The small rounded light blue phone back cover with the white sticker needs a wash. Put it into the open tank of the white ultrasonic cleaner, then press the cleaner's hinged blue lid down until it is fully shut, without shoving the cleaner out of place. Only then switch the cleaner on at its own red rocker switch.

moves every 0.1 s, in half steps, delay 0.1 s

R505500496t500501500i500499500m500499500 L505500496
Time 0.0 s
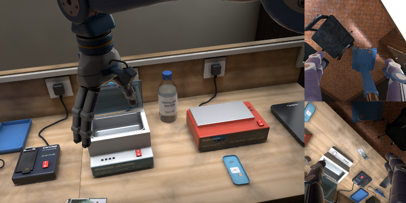C534 R473582357499600499442499419126t500425646i512574647m488574647e543509307 L406582265500600499558501581126t500575645i512426647m488426647e477509216

R506498498500504500500t500504501i500497501m500497501
R513504500502508499500t500516505i500488504m500488504
R520510504504514501500t500506502i500495501m500495501
R525514507506522500500t500516504i500487503m500487503
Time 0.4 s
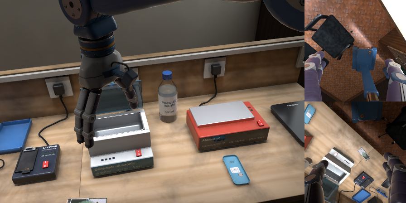C534 R474583358500600500439500421116t500434648i512567649m488567649e543509307 L406582265500600499558501581126t500575645i512426647m488426647e477509216

R531520507506528498500t500499499i500501499m500501499
R536524508508534498500t500511501i500492501m500492501
R538528510510536499500t500495498i500503499m500503499
R538528510510536499500t500489496i500507497m500507497
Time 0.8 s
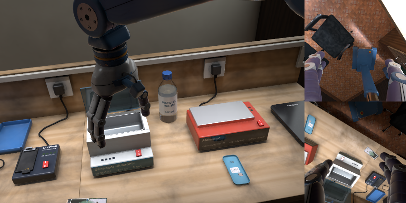C534 R480588360501600505423504436102t500442650i512561650m488561650e547508308 L406582265500600499558501581126t500575645i512426647m488426647e477509216

R540528509508538498500
R542528508508538498500
R543528510510538497500i500503499m500503499
R541528513510536497500
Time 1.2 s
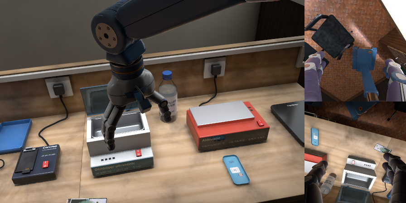C534 R488595362504599510409508459122t500429646i512569647m488569647e551507309 L406582265500600499558501581126t500575645i512426647m488426647e477509216

R541528513510538497500
R539526511510536497500
R541526511510538497500
R541526513508538500500
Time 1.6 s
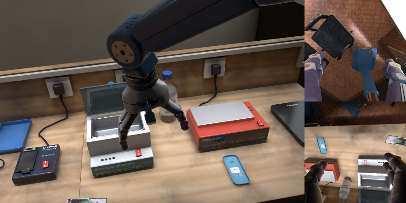C534 R496601365509599515402511485124t500429645i512570647m488570647e555507312 L406582265500600499558501581126t500575645i512426647m488426647e477509216

R541526513508538500500
R541526513510536497500
R541526513510536497500
R541528511510538497500
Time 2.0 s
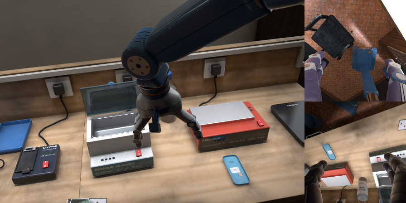C534 R503607368514597517401512512124t500429645i512570647m488570647e558508317 L406582265500600499558501581126t500575645i512426647m488426647e477509216

R541528511510538497500
R541528511510538497500
R541528513510538497500
R544528514510538497500
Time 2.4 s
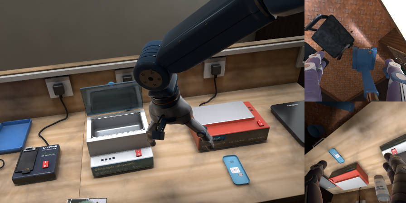C534 R511613371520596519408512539124t500429645i512570647m488570647e562511323 L406582265500600499558501581126t500575645i512426647m488426647e477509216

R544528514510538497500
R544526514510538497500
R545526512510538497500
R545526512508538498500
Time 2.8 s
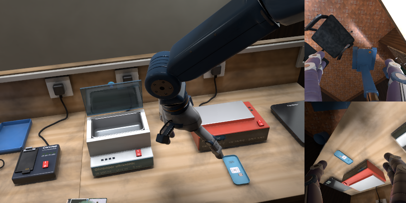C534 R519619374527595518422510562124t500429645i512570647m488570647e566515331 L406582265500600499558501581126t500575645i512426647m488426647e477509216

R545526512508538498500
R546528514510540497500
R548526513510538497500
R547526511510538497500
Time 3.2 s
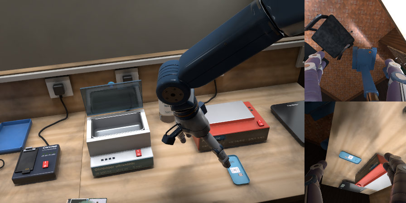C534 R526625377532593516442506581124t500429645i512570647m488570647e571521340 L406582265500600499558501581126t500575645i512426647m488426647e477509216

R549526511510538497500 L503498497
R547526511509538495500
R548526513507538496500
R548526513508538498500
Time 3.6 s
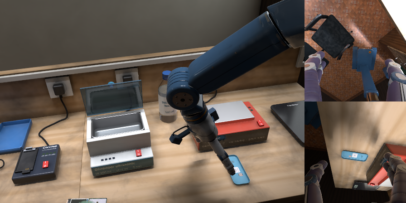C534 R534631380538592512466502594124t500429645i512570647m488570647e578529347 L406582265500600499558501581126t500575645i512426647m488426647e477509216

R545524512508534498500
R542520508507530496500
R538514503505526496500
R532508501503518497500
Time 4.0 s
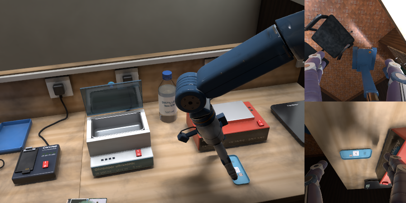C534 R541637382541591507489497599124t500429645i512570647m488570647e585538353 L406582266500600499558501581126t500575645i512426647m488426647e477509216

R525504499504512499500
hold
hold
R513496496498500499500
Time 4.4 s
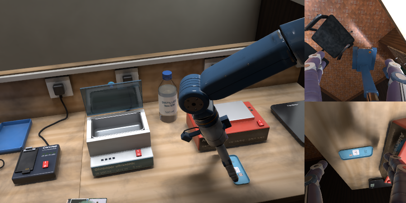C534 R543638383542591507496495600124t500429645i512570647m488570647e588541355 L406582265500600499558501581126t500575645i512426647m488426647e477509216

hold
hold
hold
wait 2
R515494495
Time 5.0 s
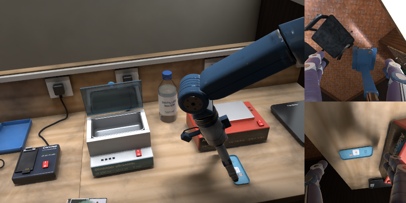C534 R543638383542591506495496600124t500429645i512570647m488570647e587541354 L406582265500600499558501581126t500575645i512426647m488426647e477509216

R517494495
hold
hold
hold
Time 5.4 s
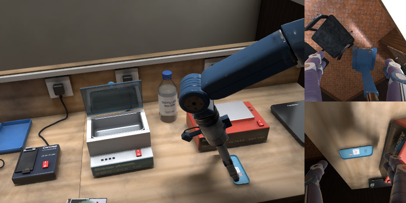C534 R543638383542591506495495600124t500429645i512570647m488570647e588542355 L406582265500600499558501581126t500575645i512426647m488426647e477509216

R516500497
R518502499
R523506500
R527508498
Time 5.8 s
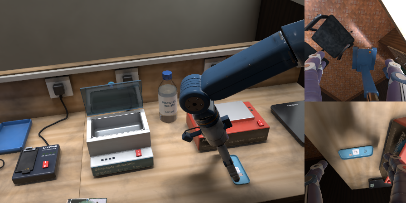C534 R544638383542591506495495600124t500429645i512570647m488570647e589542355 L406582265500600499558501581126t500575645i512426647m488426647e477509216

R529512500499500498500
R531514499
R531516499
R530516497
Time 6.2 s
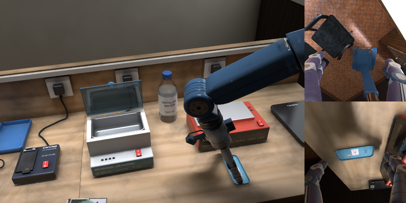C534 R547642384542590506495496600124t500429645i512570647m488570647e592547356 L406582265500600499558501581126t500575645i512426647m488426647e477509216

R532518497499500498500
R535518498
R533518499
R530516497
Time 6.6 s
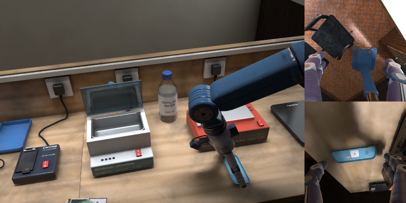C534 R550646384543590506495495600124t500429645i512570647m488570647e596553358 L406582265500600499558501581126t500575645i512426647m488426647e477509216

R529514498
R528510496
R526506495
R523504493
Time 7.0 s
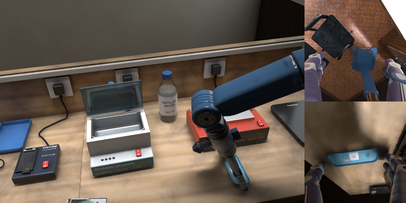C534 R551650385543590506495495600124t500429645i512570647m488570647e598557359 L406582265500600499558501581126t500575645i512426647m488426647e477509216

hold
hold
Rt500506500i500495500m500495500
hold
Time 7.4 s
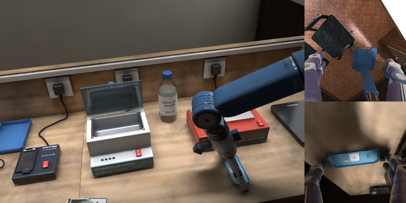C534 R552651385543590506495496600124t500428645i512570647m488570647e598558359 L406582265500600499558501581126t500575645i512426647m488426647e477509216

Ri500494500m500495500
Rt500505501i500494501m500495500
Rt500505501i500494501
hold
Rt500502501i500497501
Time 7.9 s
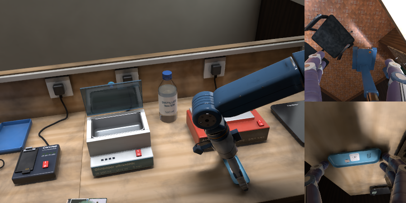C534 R552651384543590506495496600114t500432645i512565646m488562647e598558359 L406582265500600499558501581126t500575645i512426647m488426647e477509216

Rt500506502i500494501m500496501
Rt500510502i500491502m500493501
hold
Ri500492501
Rt500508501i500492501m500498500
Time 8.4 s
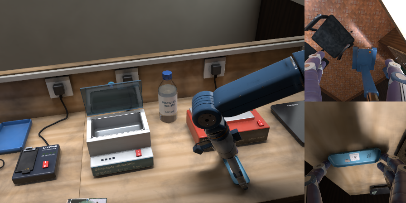C534 R551651384543590506495496600105t500437646i512562647m488556648e598558359 L406582265500600499558501581126t500575645i512426647m488426647e477509216

Rm500497500
Rt500506501m500498500
R522496496t500504500
R522494496t500503500i500494500m500501499
R520488496t500502500i500495500m500502499
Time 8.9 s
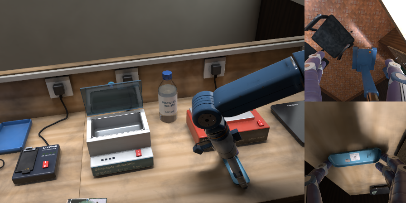C534 R552651384543590506495495600101t500439646i512561647m488553648e599558359 L406582265500600499558501581126t500575645i512426647m488426647e477509216

R517482495
R512478492i500497501m500502500
R508476491t500502500
R502474493t500501500
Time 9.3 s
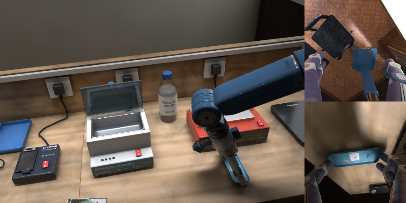C534 R551649384543590507495495600102t500438646i512561646m488555647e599557359 L406582266500600499558501581126t500575645i512426647m488426647e477509216

R498472494m500501500
R498472494i500497500
R500474494
R504480493
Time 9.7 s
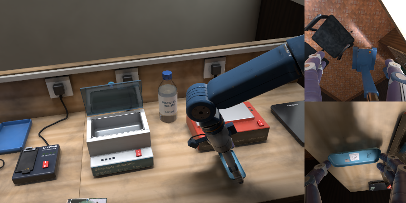C534 R547644384543590507495495600103t500437645i512561647m488556647e593549357 L406582265500600499558501581126t500575645i512426647m488426647e477509216

R507484494
R511490495498500501500
hold
hold
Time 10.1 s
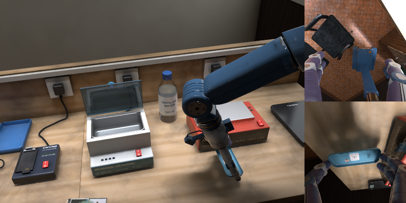C534 R545641384543590507494495600104t500437645i512561646m488556647e590545356 L406582265500600499558501581126t500575645i512426647m488426647e477509216

hold
R507490496500498500500
R499482496500492500500
R486474496500488500500
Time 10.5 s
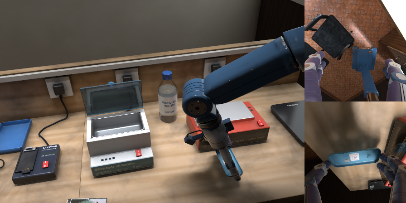C534 R545641384542590507494495600104t500437645i512561646m488556647e590545356 L406582266500600499558501581126t500575645i512426647m488426647e477509216

R476468495500484500500
R463462496500478500500
R457460496498474501500
R453458497498474501500
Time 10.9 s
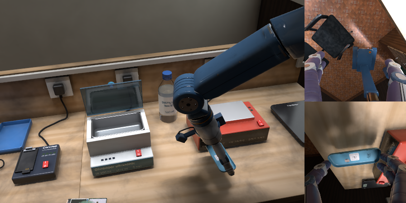C534 R538635384541590513482495598104t500437645i512561646m488556647e580534351 L406582265500600499558501581126t500575645i512426647m488426647e477509216

R454462499500474500500
R454466501501474502500
R454470501499474502500
R457476502498474501500
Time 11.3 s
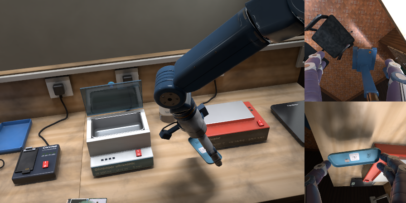C534 R527628384538590520463495593104t500437645i512561646m488556647e566524343 L406582265500600499558501581126t500575645i512426647m488426647e477509216

R457480504500472500500
R460482506501472502500
R459482508501472502500
R459484510500472500500
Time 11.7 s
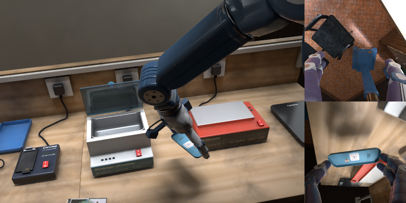C534 R516624385533590527445495584104t500437645i512561646m488556647e556519336 L406582265500600499558501581126t500575645i512426647m488426647e477509216

R461486507500472500500
R461486507501472502500
R460486506501472502500
R461484507500470500500
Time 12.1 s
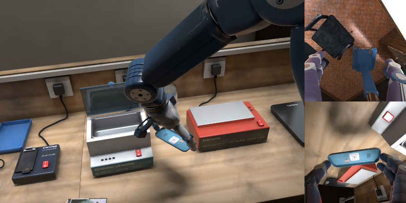C534 R506621388527590534429495571104t500437645i512561646m488556647e549518331 L406582265500600499558501581126t500575645i512426647m488426647e477509216

R461484507500470500500
R461488509499472502500
R463492509499472502500
R464492511500472500500
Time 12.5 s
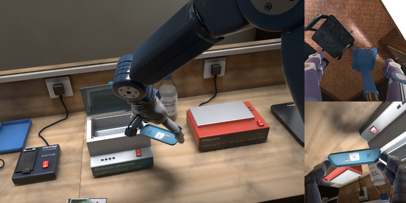C534 R497618390519590538416495554104t500437645i512561646m488556647e544517328 L406582265500600499558501581126t500575645i512426647m488426647e477509216

R464492513500472500500
R465492517500472500500
R464494519501470502500
R464498521501472502500
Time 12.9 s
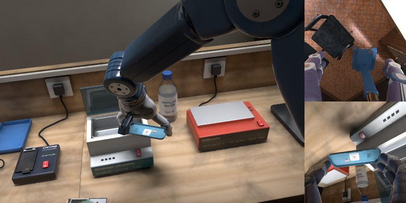C534 R488617393512591541407496536104t500437645i512561646m488556647e540519327 L406582265500600499558501581126t500575645i512426647m488426647e477509216

R464498525501472502500
R463502530500472500500
R462504532502474499500
R461510537502474499500
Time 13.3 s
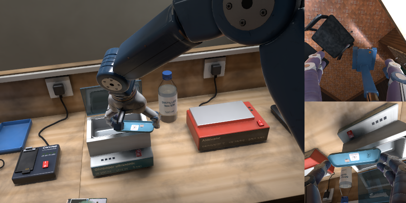C534 R479617398503591542401496516104t500437645i512561646m488556647e537522329 L406582265500600499558501581126t500575645i512426647m488426647e477509216

R461512539501474502500
R467514537501478502500
R472514533501480502500
R480510525502486501500
